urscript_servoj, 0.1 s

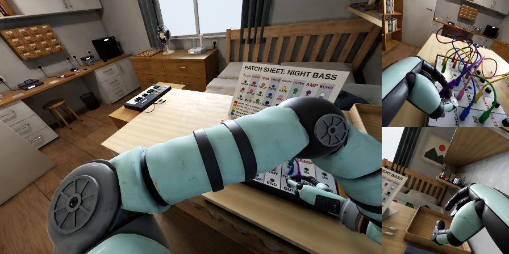R joints 35 70 -1 122 76 -55 62, 545 -240 1097, 44 52 -73, 84 5 55, 13, tips 14 22 91, 14 57 91, 5 37 62. L joints 119 2 -122 74 -132 144 -1, 482 69 914, 65 59 -47, 67 -75 -1, 1, tips 16 -29 90, 16 -47 91, 5 -38 53. Torso joints 201. Base. Head 50 34. Camera 145 65 1331, 43 64 -64, 75 -64 -14
servoj([0.6142, 1.2190, -0.0197, 2.1330, 1.3310, -0.9537, 1.0820]) # right
rq_move(215) # right
set_thumb([0.014, 0.022, 0.091]) # right
set_index([0.014, 0.057, 0.091]) # right
set_middle([0.005, 0.037, 0.062]) # right
servoj([2.0754, 0.0279, -2.1303, 1.2975, -2.3004, 2.5130, -0.0106]) # left
rq_move(252) # left
set_thumb([0.016, -0.029, 0.090]) # left
set_index([0.016, -0.047, 0.091]) # left
set_middle([0.005, -0.038, 0.053]) # left
set_torso([0.201])
set_base([0.000, 0.000, 0.0000])
set_head([0.8700, 0.5863])

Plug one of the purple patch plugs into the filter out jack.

servoj([0.6107, 1.2199, -0.0164, 2.1344, 1.3322, -0.9518, 1.0807]) # right
rq_move(214) # right
set_thumb([0.014, 0.022, 0.090]) # right
servoj([2.0111, 0.0119, -2.1467, 1.2534, -2.3186, 2.4743, 0.0165]) # left
rq_move(254) # left
set_thumb([0.018, -0.047, 0.079]) # left
set_index([0.019, -0.031, 0.080]) # left
set_middle([0.005, -0.038, 0.052]) # left
set_base([0.000, 0.000, -0.0001])
set_head([0.8685, 0.5863])
